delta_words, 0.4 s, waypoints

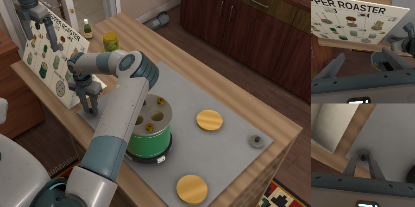R -287 1020 870, 0 100 0, 92 0 -38, 35. L -452 759 998, 0 100 0, 84 0 -54, 128. Base. Camera 1056, -1 75 66, 100 1 0

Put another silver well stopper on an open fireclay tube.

R down 2 near 1 tipaway 0 close 23 L right 0 tipaway 0 B500500500
